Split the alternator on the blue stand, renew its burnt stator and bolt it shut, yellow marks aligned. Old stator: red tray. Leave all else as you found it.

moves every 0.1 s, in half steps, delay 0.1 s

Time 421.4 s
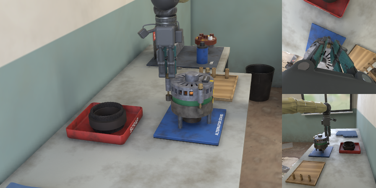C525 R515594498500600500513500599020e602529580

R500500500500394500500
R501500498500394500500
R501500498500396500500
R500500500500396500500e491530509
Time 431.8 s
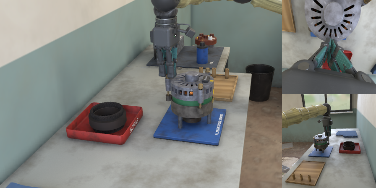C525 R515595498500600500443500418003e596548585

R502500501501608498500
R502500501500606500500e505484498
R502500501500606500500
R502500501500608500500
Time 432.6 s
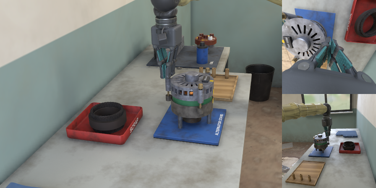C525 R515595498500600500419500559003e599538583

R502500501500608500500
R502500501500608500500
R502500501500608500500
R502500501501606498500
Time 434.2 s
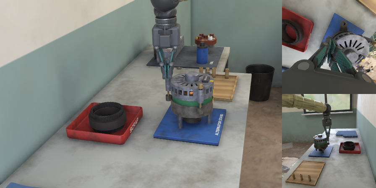C525 R515595498500600500598500482003e606516573

R502500501501500498514
hold
hold
hold
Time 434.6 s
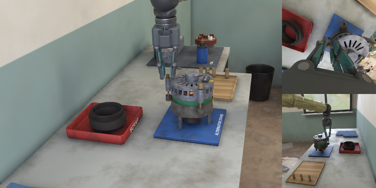C525 R515595498501600500598499482020e606516573

R501500498502492501500
R499500497500456500500
R499500497500416500500
R499500502500398500500
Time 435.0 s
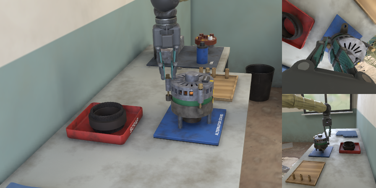C525 R515595498501600500600499505020e605518573

R502500501500396500500
R501498498498396499500
R501500498500394500500e487538520
R500500500500394500500
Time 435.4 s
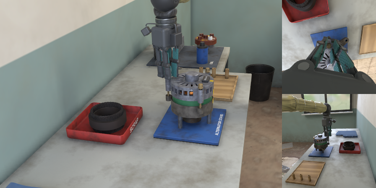C525 R515595498500600500566500575020e603524577

R500500500500396500500
R501500498500394500500
R501500498500396500500
R500500500498396499500
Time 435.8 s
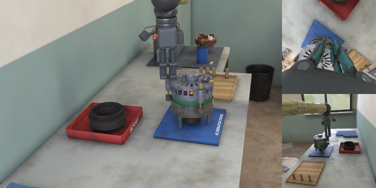C525 R515596498500600501493499600020e601531581

R500500500500394500500
R500500500500394500500
R501500498500394500500
R500498500500394500500e492530507
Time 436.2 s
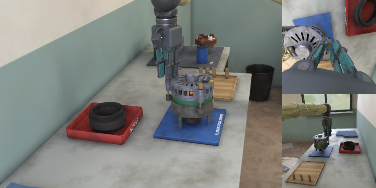C525 R515596498500600500424500565020e600537583

R500500500500396500500
R500500500500396500500
R500498500500394500500
R501500498500394500500
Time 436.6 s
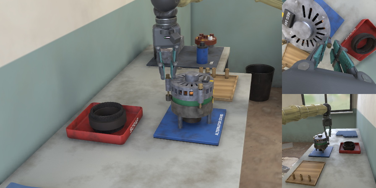C525 R515595498500600500400500491020e598542584

R501500498500394500500
R501500498502396501500
R500500500502398501500
R501498498500398500500e492522503
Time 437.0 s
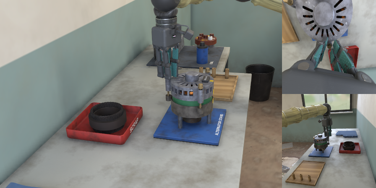C525 R515596498500600500437500422020e597546585

R500500500501398498500
R500502500501400498500
R501500498500412500500
R501498498500430500500
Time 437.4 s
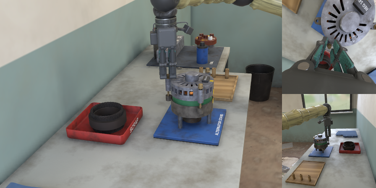C525 R515596498501600500507500400020e596550586

R500498500500454500500
hold
hold
R501500498500500500480
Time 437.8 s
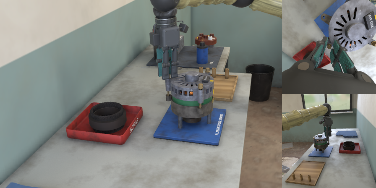C525 R515595498500600500534500406020e595551586

R501500498
hold
hold
hold
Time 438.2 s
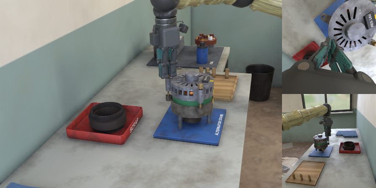C525 R515596498500600500534500406004e595552586

R502498501502528501500
R502498501502568501500e503492499
R502498501500592500500
R502498501500600500500
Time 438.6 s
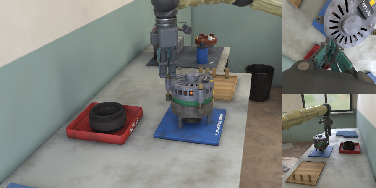C525 R515596498500600500502500400003e596551585

R502498501500602500500
R502498501500602500500
R502498501500604500500e504486497
R502498501500604500500
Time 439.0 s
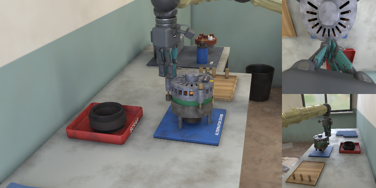C525 R515596498500600500440500420003e597547585

R502498501500606500500
R502498501500608500500
R502498501501608498500
R502498501501606498500
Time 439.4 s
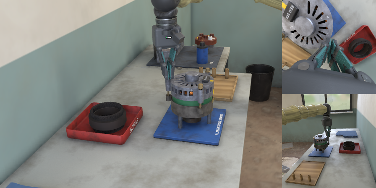C525 R515596498500600500401500486003e598543584

R502498501500606500500e506482497
R502498501500608500500
R502498501500608500500
R502498501500606500500
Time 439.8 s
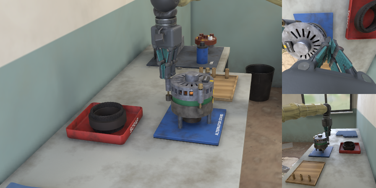C525 R515596498500600500427500569003e599538583

R502500501502606501500
R502500501502606501500
R502500501500606500500e506478492
R502500501500606500500
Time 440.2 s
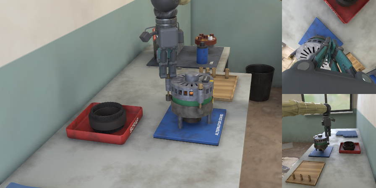C525 R515596498500600500498500600003e601532581

R502500501500606500500
R502500501501606498500
R502500501501608498500
R502500501501608498500
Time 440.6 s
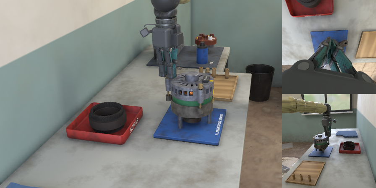C525 R515596498500600500562500578003e603527579

R502500501500608500500e508470484
R502500501500598500500
R502500501501566498500
R502500501501534498500
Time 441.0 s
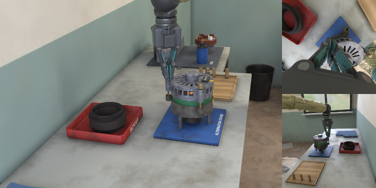C525 R515596498500600499600500506003e605520575

R502500501502516501500
hold
hold
R502500501501500498522
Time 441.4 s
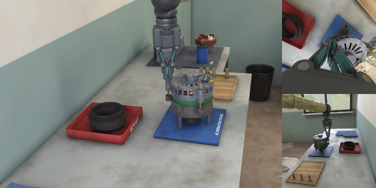C525 R515596498499600500600501496003e605518574

hold
hold
hold
R498494499
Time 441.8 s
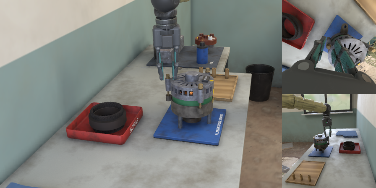C525 R515596498500600500600500496028e605518574

R499480497
R501466498500496500500
R505464496500478500500
R506472492500458500500
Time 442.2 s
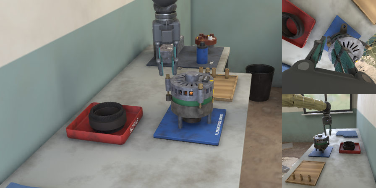C525 R515591498500600500600500500028e606517574

R511488488500432500500
R513498484500412500500
R514500482500404500500e487532516
R514500482500402500500
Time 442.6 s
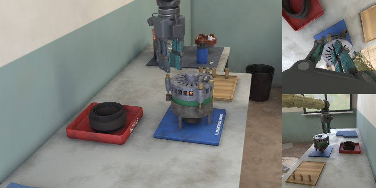C525 R517588495500600500585500552028e606519576

R516500483500402500500
R516500483501402498500
R516500483501400498500
R514502482498400499500
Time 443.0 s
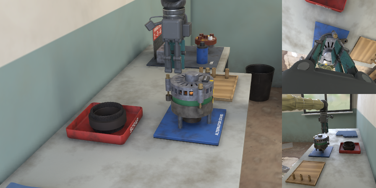C525 R521588491500600500527500596028e603525578

R514500482498400499500
R516500482500400500500
R515500481500402500500e488528505
R514500482500402500500e486530504
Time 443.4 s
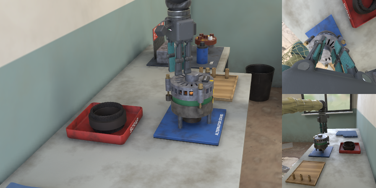C525 R524588488500600500454500589028e601530579

R514502482500400500500
R516500483500400500500
R516498482501400498500
R514500482501400498500
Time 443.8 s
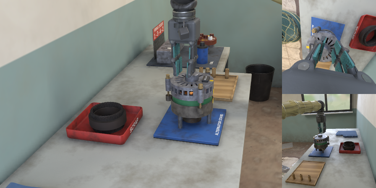C525 R527588484500600500406500533028e598536580

R514502482500400500500
R516500483500402500500e488526501
R516498483500400500500
R514502482500400500500
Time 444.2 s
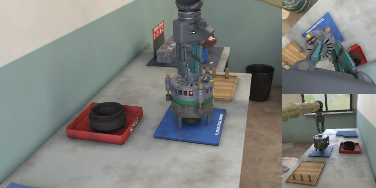C525 R530588481500600500405500468028e596540580

R515500481501400498500
R516500482501400498500
R514500482500400500500
R513500484500404500500e488526496
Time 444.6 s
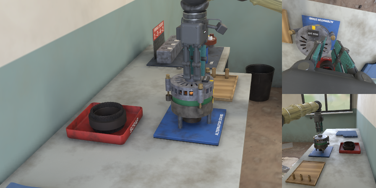C525 R533589476500600500462500408028e594544579

R516500483500406500500
R513500484500414500500
R510500489501436498500
R506500492501458498500
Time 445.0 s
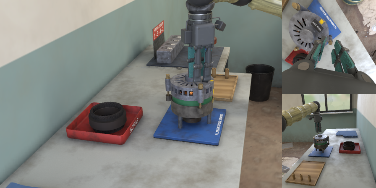C525 R536589473500600500527500404028e592549578

R503500495500480500500
hold
hold
hold
R500506500500514500500
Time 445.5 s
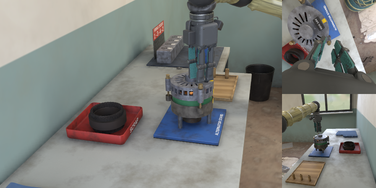C525 R537589473500600500540500408028e591549577

R500512500500532500500
R500520500500548500500
R500524500500558500500
R502520501500550500500e502504505
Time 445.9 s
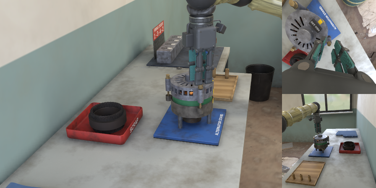C525 R537591473500600500519500402028e592549578

R502514501500534500500
R500506500500518500500
R500500500500506500472
hold
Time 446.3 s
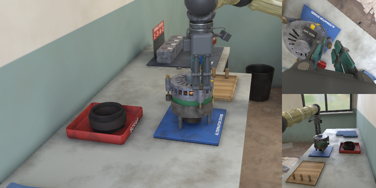C525 R537595473500600500492500400028e592549578

R500500500
hold
R500500500500508500500
R500500500500544500500
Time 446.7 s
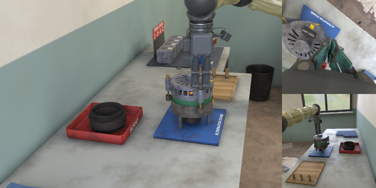C525 R537595473500600500491500400004e592549578

R500500500500582500500
R499500502500602500500
R499500502500606500500e507480499
R499500502502606501500
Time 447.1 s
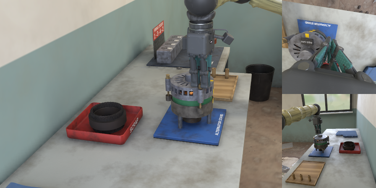C525 R537595473500600500443500418003e593546578

R500500500502606501500
R500500500500606500500
R499500502500606500500e508476497
R499500502500606500500
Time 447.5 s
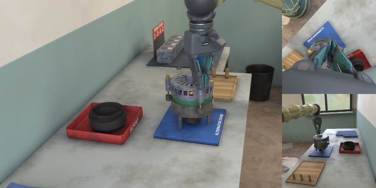C525 R537595473500600500401500484003e595540577

R499502502500606500500
R500502500502604501500
R500502500502604501500
R500502500500604500500e511472492
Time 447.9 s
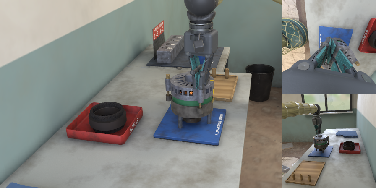C525 R537595473500600500420500559003e597534576

R499502502500606500500
R499502502500606500500
R499502502503606499500
R500502500503606499500e513466484
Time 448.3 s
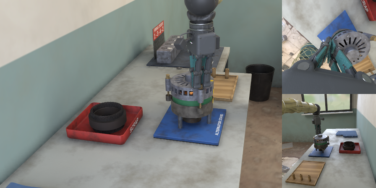C525 R537595473500600499486501599003e600527574

R500502500502604501500
R500502500500606500500
R499502502500610500500
R499504502502608501500
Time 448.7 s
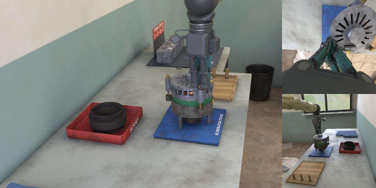C525 R537595473500600500561500579003e603519571

R499504502502604501500e517462477
R499504502502590501500
R499504502501554498500
hold
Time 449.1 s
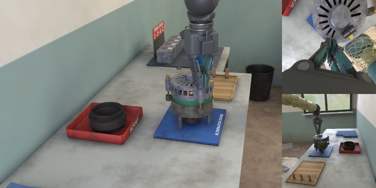C525 R537595472500600500599500515003e607511566

hold
R499504502502498501514
hold
hold
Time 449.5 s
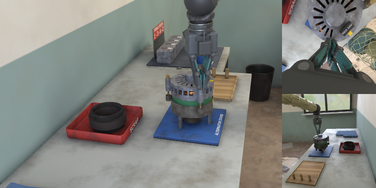C525 R537595472500600500600500507004e607510565

hold
hold
R501498498500472500500
R501498498500426500500
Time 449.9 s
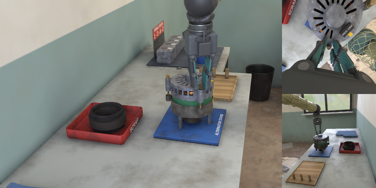C525 R537595473500600500600500508020e607510565

R500500500500398500500
R500500500500390500500
R501500498500390500500
R501500498500394500500e480546521
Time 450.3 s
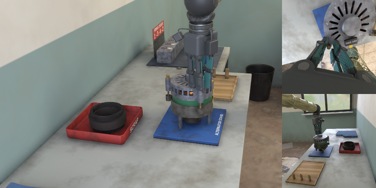C525 R537595473500600500573500568020e604517570

R500500500500396500500
R500500500501394498500
R501500498501394498500
R501498498498394499500
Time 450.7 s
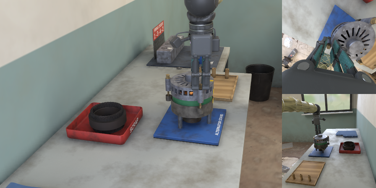C525 R537595473500600500501500600020e600526573

R500500500498396499500
R499500502500394500500
R501500498500394500500e486536509
R501500498500396500500
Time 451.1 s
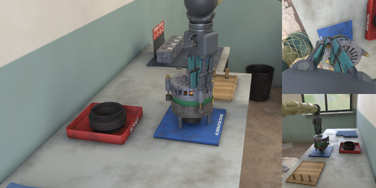C525 R537595473500600500429500571020e597533576

R500500500500396500500
R500500500500396500500
R501500498500396500500
R500500500500394500500e489532503
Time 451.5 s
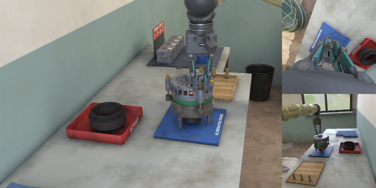C525 R537595473500600500400500500020e595539577

R500498500500394500500
R501500498500394500500
R501498498500394500500
R501500498500394500500
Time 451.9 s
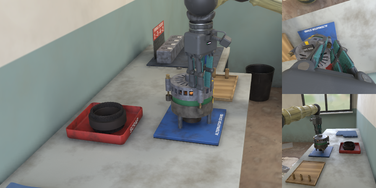C525 R537595473500600500431500428020e593545578

R500500500500396500500e490528502
R500500500502394501500
R500502500502394501500
R503500499500408500500
